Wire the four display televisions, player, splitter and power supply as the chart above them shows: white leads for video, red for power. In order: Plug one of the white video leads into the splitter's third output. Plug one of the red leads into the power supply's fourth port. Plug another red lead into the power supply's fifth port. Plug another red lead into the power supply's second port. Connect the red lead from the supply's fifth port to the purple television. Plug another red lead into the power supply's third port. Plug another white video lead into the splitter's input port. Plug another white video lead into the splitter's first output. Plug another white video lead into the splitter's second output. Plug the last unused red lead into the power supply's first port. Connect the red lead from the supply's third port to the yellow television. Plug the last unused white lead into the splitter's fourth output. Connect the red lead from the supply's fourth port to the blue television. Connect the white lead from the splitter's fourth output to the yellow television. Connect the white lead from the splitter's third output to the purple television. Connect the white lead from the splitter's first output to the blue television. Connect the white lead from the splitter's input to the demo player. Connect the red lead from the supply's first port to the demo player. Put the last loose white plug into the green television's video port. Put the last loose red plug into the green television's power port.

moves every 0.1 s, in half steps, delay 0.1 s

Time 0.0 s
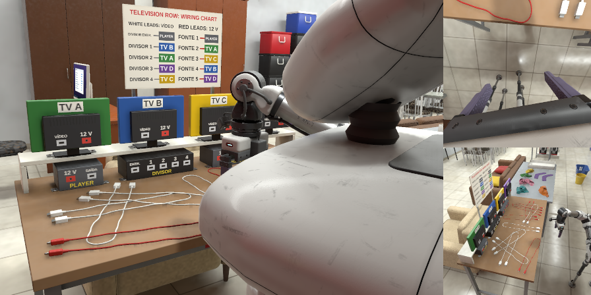C514 R513572443500600499566500575110e587556413

hold
R500498500
R500490500e500490500
R500478500e500478500
R500468500e500468500
R500460500e500462500
R500452500e497456500
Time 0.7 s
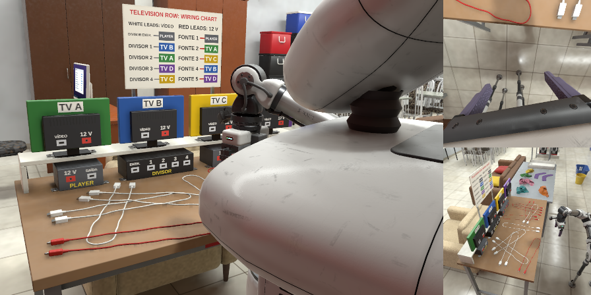C514 R513567443500600499566500575110e587552413

R500450500e497456500
R500456500e499458501
R500460500e500458500
R500460500e500460500
R500462500e500462500
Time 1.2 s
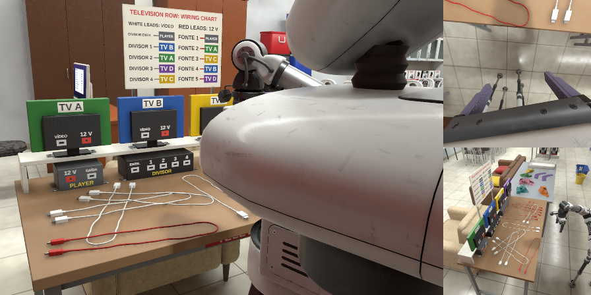C514 R513555443500600499566500575110e587540413

R500460500e500460500
R500462500e500460500
R500462500e500460500
R500460500e500460500
R500460500e500460500
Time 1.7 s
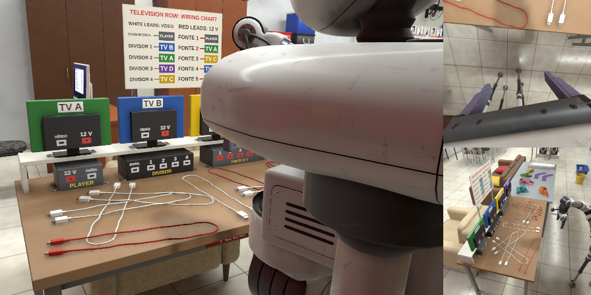C514 R513544443500600499566500575110e587529413

R500460500e500460500
R500462500e500460500
R500460500e500460500
R500460500e500460500
R500460500e500460500
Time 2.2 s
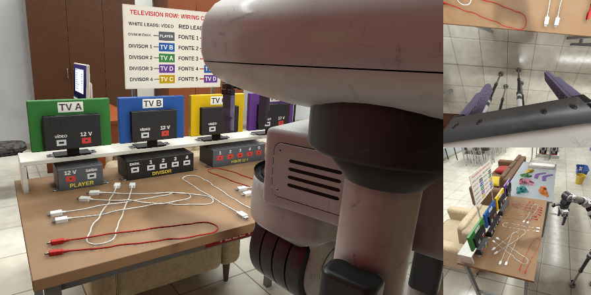C514 R513534443500600499566500575110e587519413

R500460500e500460500
R500460500e500460500
R500460500e500460500
R500462500e500462500
R500466500e501464501
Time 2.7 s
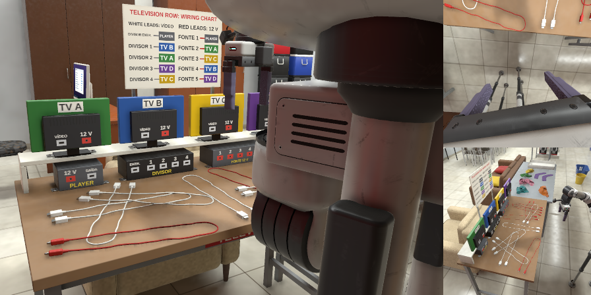C514 R513523443500600499566500575110e587508413

R500472500e504466501
R500480500e503474500
hold
hold
hold
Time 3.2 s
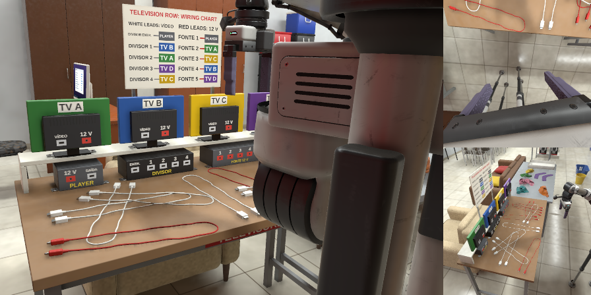C514 R513516443500600499566500575110e587501413

hold
hold
hold
R496502499
R489506497497502503500
R476512493494502506500
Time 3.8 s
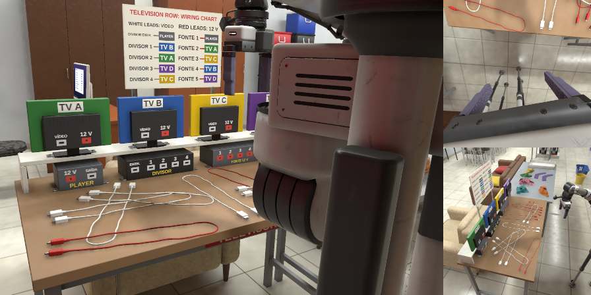C514 R513517443500600499566501575110e587501413

R465520487491504508500e493504510
R451526481487506513500e491504511
R439532473483508514500e489508517
R430538465479510515500e486512522
R420540455473512518500e483516525
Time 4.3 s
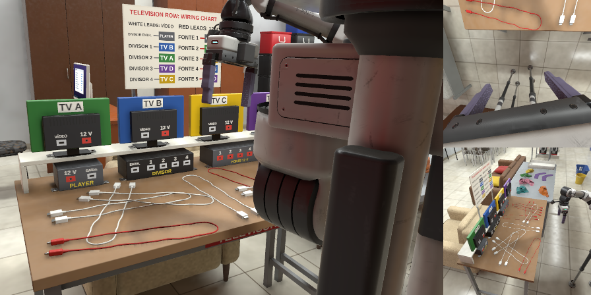C514 R500524438490599488569516570110e585502417

R410540443466516519500e479518530
R404538431460520517500e476520532
R400536418452524514500e471522534
R399532409443530511500e469524534
R398524399438534505500e466528536
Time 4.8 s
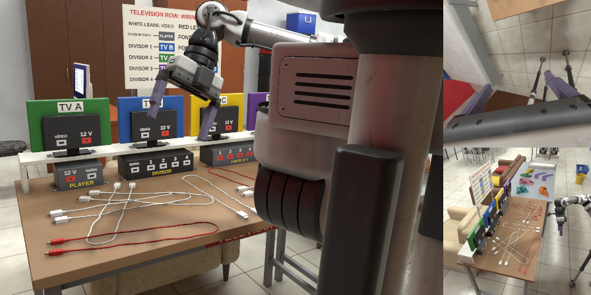C514 R476534420472586457576547545110e578506425

R399516392431536498500e461528538
R403510390422540489500e460530536
R408504392415542477500e456534538
R410502395411544467500e450538538
R413504400408546455500e447536535
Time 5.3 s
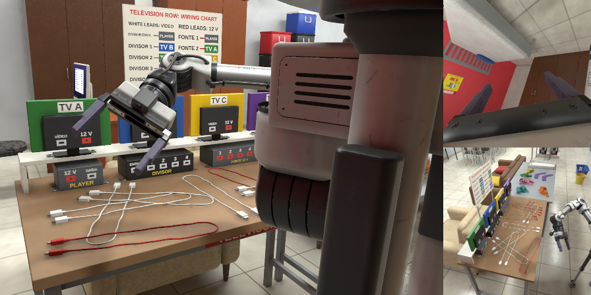C514 R450537391457548423587544479110e567513435

R417508410406546441500e445534532
R420520421406544433500e440538531
R421532434410544428500e438540528
R421544446420542430500e433538526
R425562455431542430500e429534522
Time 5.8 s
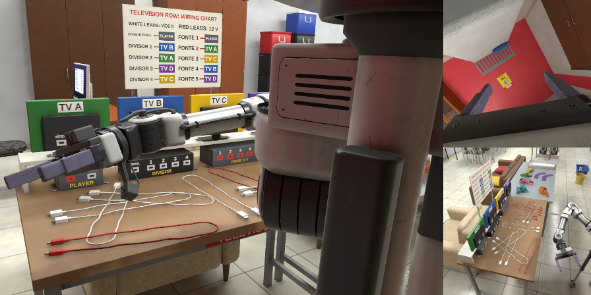C514 R428543370439511421568456441110e551523443

R437588458443542425500e426534516
R454614459454540422500e425532512
R469628460470536423500e426532511
R485638465489530429500e421526505
R502634470503524432500
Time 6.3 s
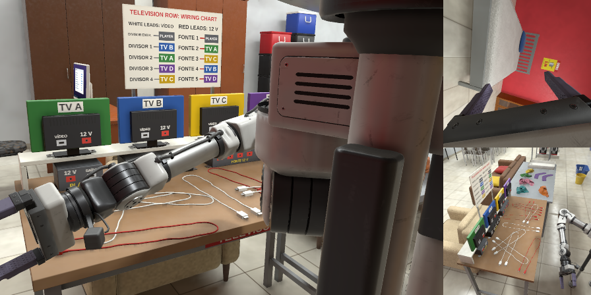C514 R416571359426529440499410457110e531532448

R513614487513518436500
R521590504518514441500e449498497
R530566513519510445500e475554500
R545552506516504445500e469532497
R555542502516498448500e463494494
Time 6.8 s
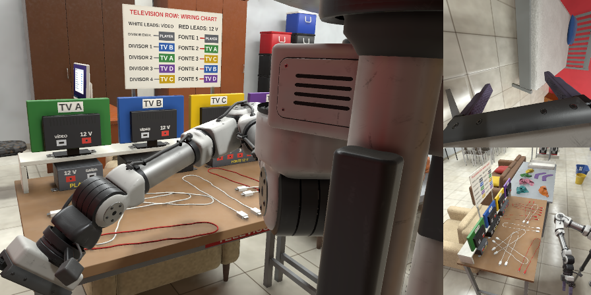C514 R421596358447572456447431451110e515534447

R562532498515494449500e460488491
R569522494512490449500e465496493
R572508491509486452500e468492493
R575500491509484455500e466492491
R571488492507484459500e469490491
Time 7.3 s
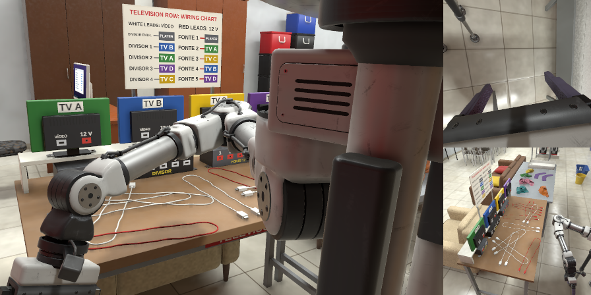C514 R440602357489592463428467439110e506533445

R567486491505482462500e475496494
R562482492502482465500
R554476495500484469500
R545476495500484475500
R540478495500486477500
